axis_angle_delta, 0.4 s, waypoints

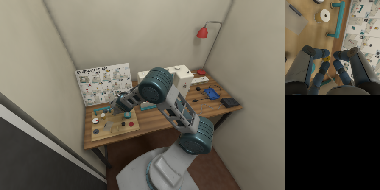R 577 62 831, 62 8 -78, 60 -68 41, 21, tips 0 -24 157, 17 0 156, 0 16 155, -24 0 157. Base. Head -26 47. Camera 12 129 1539, 61 -30 -74, -44 -90 0

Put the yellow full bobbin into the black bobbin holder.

position: -2.4 -13.8 3.9; rotation: -0.22 0.06 -0.97 9.9; gripper: 1.8; thumb: 0.0 0.3 -0.1; index: 0.1 0.0 0.0; middle: 0.0 0.0 0.0; ring: 0.4 0.0 -0.2
base: 0.0 0.0 0.0
